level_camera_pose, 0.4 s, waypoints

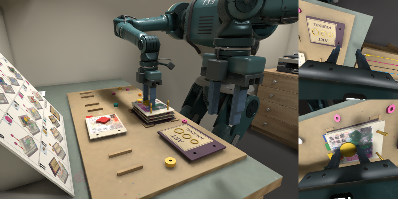R -2 234 667, -1 100 0, 43 0 -90, 47. L 156 154 358, 0 100 0, 44 0 -90, 48. Base. Camera 1097, 0 32 95, 100 1 0
R499558417499600500543500410047 L539539339500600500544500410048 B500500500

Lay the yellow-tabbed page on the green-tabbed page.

R499558417499600500543501410062 L539539339500600499543500410048 B499500500
